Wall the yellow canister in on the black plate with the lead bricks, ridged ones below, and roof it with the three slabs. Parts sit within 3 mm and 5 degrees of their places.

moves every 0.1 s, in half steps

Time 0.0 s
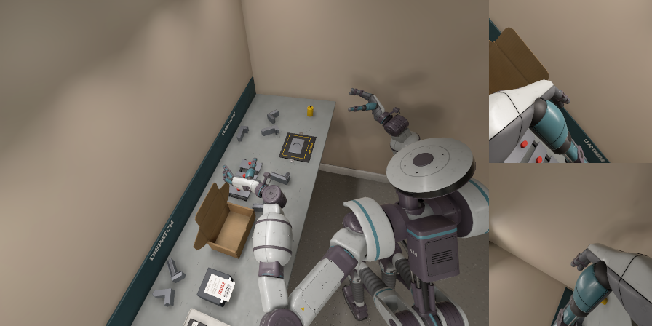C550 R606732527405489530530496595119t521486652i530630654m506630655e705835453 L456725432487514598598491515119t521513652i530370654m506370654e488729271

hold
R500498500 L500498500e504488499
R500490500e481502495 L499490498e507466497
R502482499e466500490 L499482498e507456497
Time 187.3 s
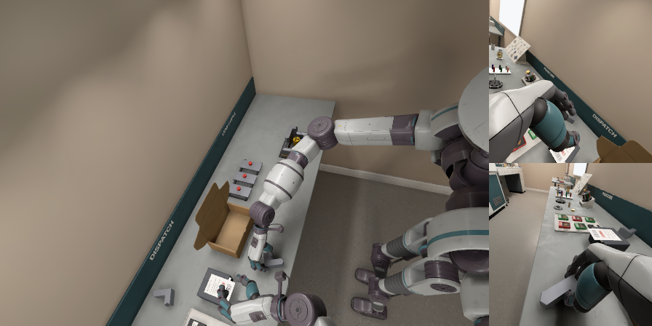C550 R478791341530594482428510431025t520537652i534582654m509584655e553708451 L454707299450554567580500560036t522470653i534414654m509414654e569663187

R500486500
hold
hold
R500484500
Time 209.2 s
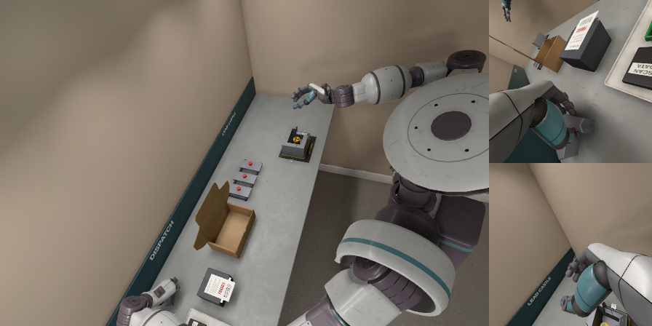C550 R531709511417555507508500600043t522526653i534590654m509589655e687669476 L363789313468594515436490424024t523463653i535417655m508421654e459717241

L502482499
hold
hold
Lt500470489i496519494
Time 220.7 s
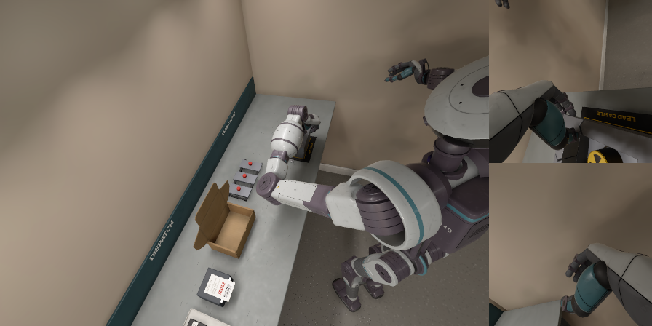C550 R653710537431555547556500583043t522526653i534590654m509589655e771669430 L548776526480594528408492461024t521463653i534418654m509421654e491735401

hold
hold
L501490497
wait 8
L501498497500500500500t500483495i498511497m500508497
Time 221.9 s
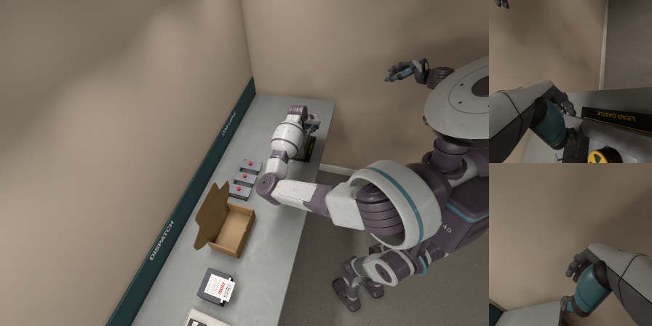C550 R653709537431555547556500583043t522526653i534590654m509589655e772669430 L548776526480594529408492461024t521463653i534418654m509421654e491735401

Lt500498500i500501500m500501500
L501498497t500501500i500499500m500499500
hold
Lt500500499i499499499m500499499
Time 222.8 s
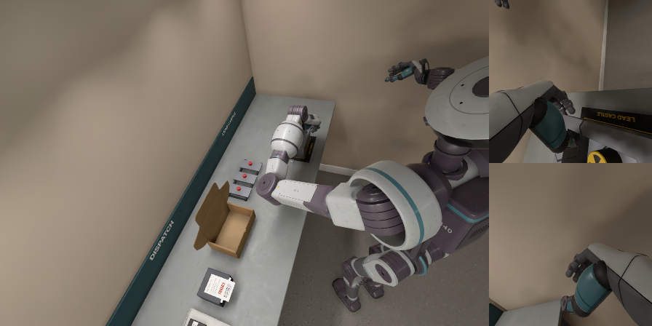C550 R653710537431555547556500583043t522526653i534590654m509589655e771669430 L548776526480594528408492461043t521473653i534409654m509411654e491735401

Li500502500m500499500
Lm500502500
L500494500t500499500
L500484500m500501500
L500468500
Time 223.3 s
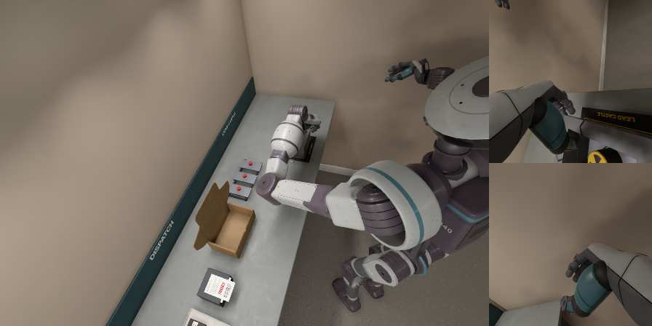C550 R653710537431555547556500583043t522526653i534590654m509589655e771669430 L548775526480594528408492461043t521474653i534411654m509411654e491734401

L500452500
L497446508
L491450521
L488462535
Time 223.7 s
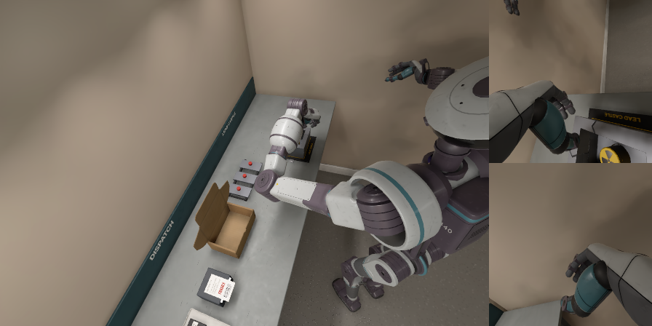C550 R653709537431555547556500583043t522526653i534590654m509589655e771669430 L547765527480594529408492461043t521474653i534411654m509411654e490730404

L486480540
L489492532
hold
hold
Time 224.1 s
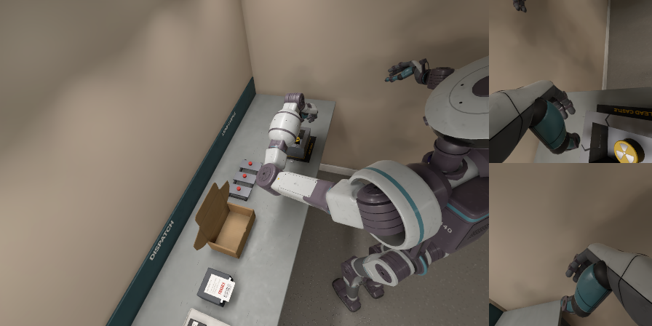C550 R653710537431555547556500583043t522526653i534590654m509589655e771669430 L545762534480594528408492461043t521474653i534411654m509411654e492727409

L499498498
hold
hold
hold
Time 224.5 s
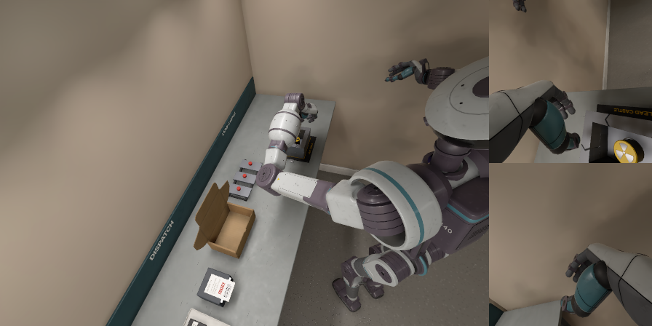C550 R653709537431555547556500583043t522526653i534590654m509589655e771669430 L545762533480594528408492461043t521474653i534411654m509411654e492728408

L500502504
hold
hold
hold
Lt500501501i499499501
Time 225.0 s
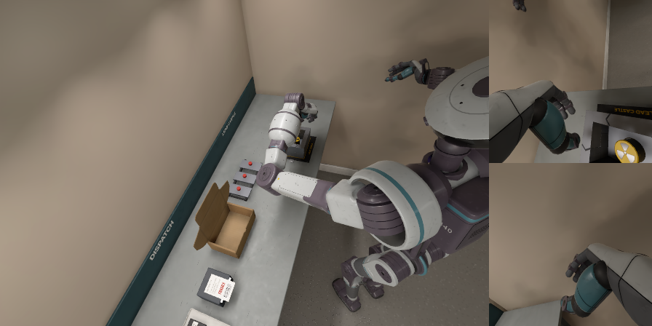C550 R653709537431555547556500583043t522526653i534590654m509589655e771669430 L545762534480594528408492461043t521474653i534411654m509411654e492727409

Lt500508502i498489503m499511494
Lt500522502i495476502m498526476
Lt500533500i491469499m499534452
Lt501528499i491474497m500523452
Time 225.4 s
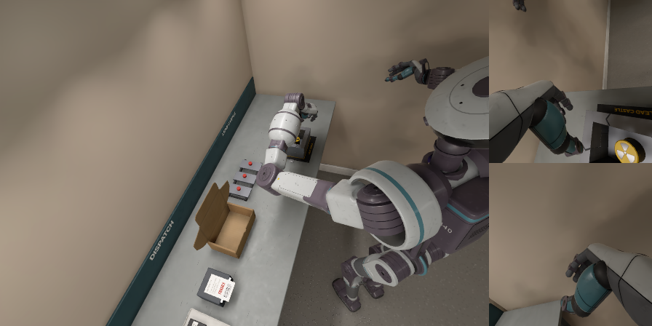C550 R653709537431555547556500583043t522526653i534590654m509589655e771669430 L545762534480594528408492461061t521494655i529388657m507437629e492727409

Lt501520497i493483496m501508466
Lm501500485
Lm501500494
Lm500500497
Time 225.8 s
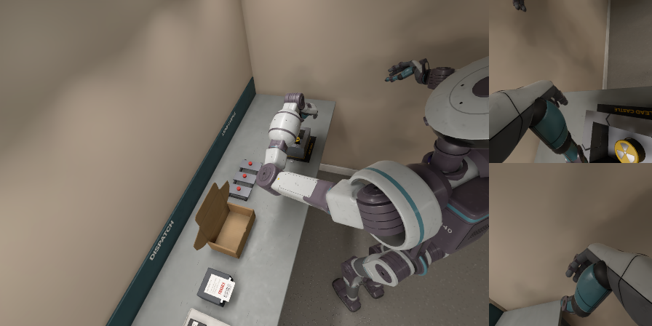C550 R653709537431555547556500583043t522526653i534590654m509589655e772669430 L545762534480594528408492461085t522513652i522371653m509445595e492727409

Li500503501
L491500493497494499500t500497501i500510502m500500499
L477500481494486496500t499493501i499513501
L467500472491476495500t499490501i499513500
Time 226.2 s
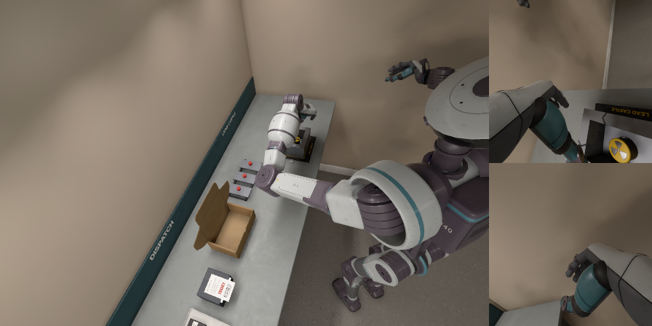C550 R653710537431555547556500583043t522526653i534590654m509589655e772669430 L542763531480595524411493455074t521509653i522383655m508445593e491728407

L463500467491468493500t500489501i500510500
L463500467488464492500t500490500i500510500
L461500468488464492500t500490500i500511500
L462500470490464491500t500489500i500511500
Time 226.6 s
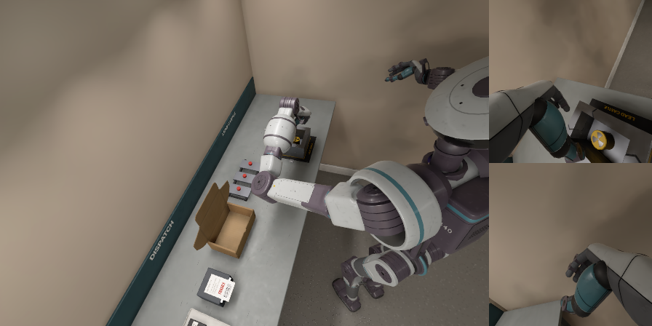C550 R653709537431555547556500583043t522526653i534590654m509589655e772669430 L536763525481597513423493437057t521497653i521394655m509446593e486729401

L459500469490462491500t500489500i500511500
L461500468491462488500t500490500i500511500
L459500467491462488500t500490500i501511500
L461502466491464488500t500490500i500505500
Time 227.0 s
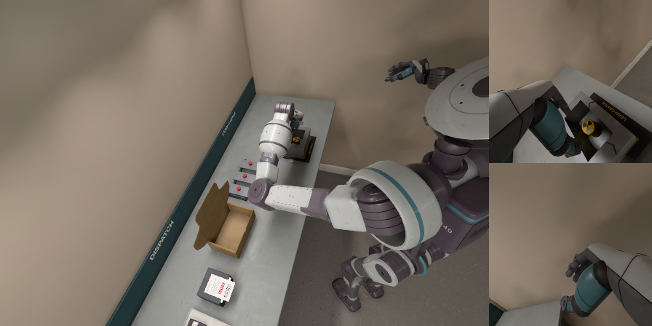C550 R653709537431555547556500583043t522526653i534590654m509589655e772669430 L526763516488599501445494417035t521483654i522409655m509446593e482732393

L461500466493464488500t500490500i500505500
L461502466495464487500t500490500i500503500
L459502467495462487500t501498499i501506499m500500499
L461500466495462487500t501487498i502517497m500500496e478504455
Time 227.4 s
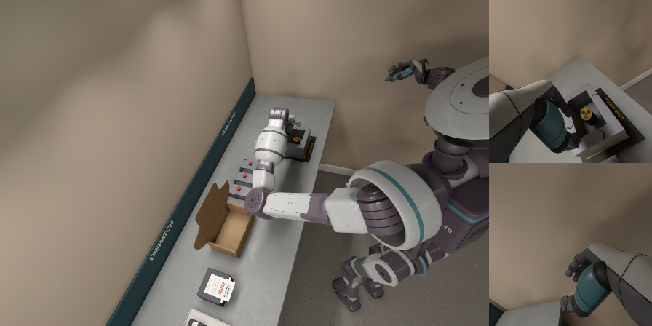C550 R653709537431555547556500583043t522526653i534590654m509589655e772669430 L519763509498600495469495405024t522474653i523414654m509446593e478734383

L460500464497464486500t500499500i500500501m499500500
L458502465497464486500t500497500i500500501m500500501
L460504464498464486500t500503501i499491502
L460502464498462486500i499496500
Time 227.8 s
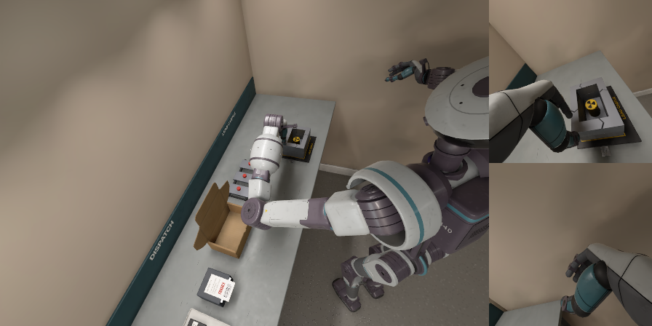C550 R653709537431555547556500583043t522526653i534590654m509589655e772669430 L511763501510599495494496400020t522471653i523415655m509446593e474735373

L460502464500462485500
L460502464501464487500
L459502463501464487500
L459502463503464486500
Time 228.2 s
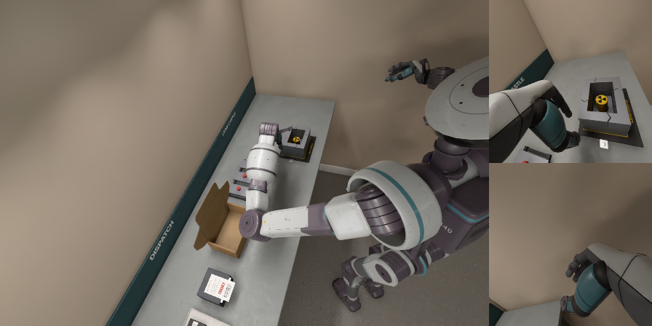C550 R653709537431555547556500583043t522526653i534590654m509589655e772669430 L503763494522598500521496402022t522472653i522413655m509446593e472738361

L459502463506462487500
L461504462506462487500
L461502462506464487500
L461502462506464489500
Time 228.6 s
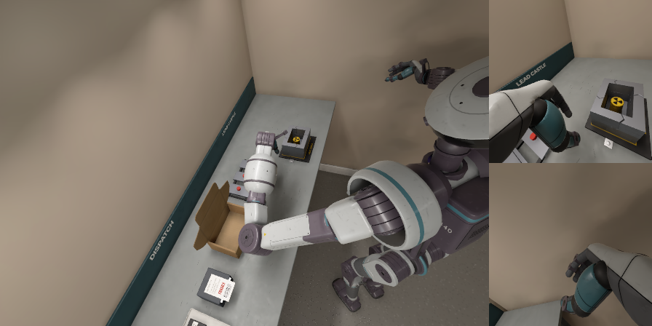C550 R653709537431555547556500583043t522526653i534590654m509589655e772669430 L495764486530595512546497411022t522472653i522413655m509446593e471740347

L463502461506464489500
L463504461508462488500
L463504461509462490500
L462504459510464492500
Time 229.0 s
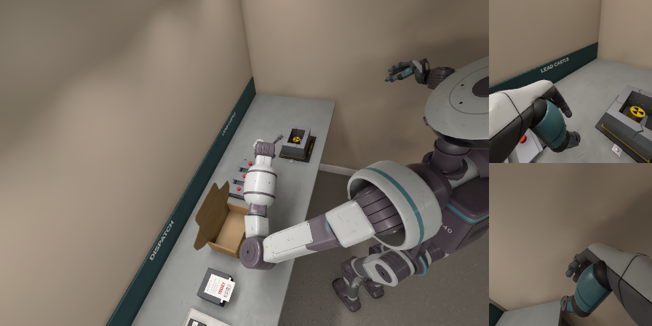C550 R653709537431555547556500583043t522526653i534590654m509589655e772669430 L487764478532591526568497427022t522472653i522413655m509446593e472742334

L463502461510464492500
L463502461512462491500
L465502462512462491500
L465504462512462493500
